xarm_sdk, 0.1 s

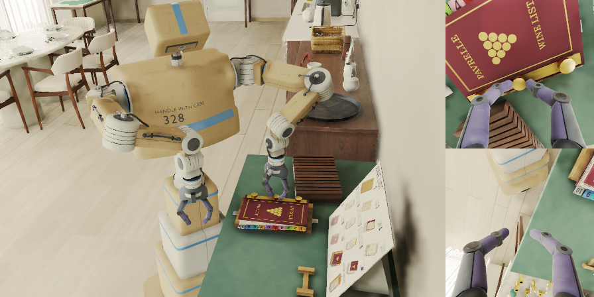R 331 -102 136, 0 0 -100, 39 92 0, 36, tips 0 -27 146, 0 26 147. L 273 250 74, 0 0 -100, -87 -49 0, 21, tips 0 18 146, 0 -19 147. Base. Camera 1366 -468 1007, -79 37 -48, 45 89 -6
right.set_servo_cartesian([330.6, -102.3, 135.8, -179.8, -0.2, 156.8])
right.set_gripper_position(242)
right.move_thumb(0.0, -26.6, 146.1)
right.move_index(0.0, 25.9, 146.6)
left.set_servo_cartesian([273.0, 250.4, 74.3, 179.9, -0.2, -60.5])
left.set_gripper_position(142)
left.move_thumb(0.0, 18.2, 145.9)
left.move_index(0.0, -19.5, 146.8)
base.move(0.0, 0.0, 0.0)

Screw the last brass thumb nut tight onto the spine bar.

right.set_servo_cartesian([330.8, -102.5, 135.7, -179.8, -0.2, 156.8])
right.move_thumb(0.0, -27.3, 146.1)
right.move_index(0.0, 26.7, 146.5)
left.set_servo_cartesian([273.3, 250.0, 74.9, 179.9, -0.2, -60.8])
left.set_gripper_position(185)
left.move_thumb(0.0, 21.7, 145.9)
left.move_index(0.0, -22.8, 146.7)
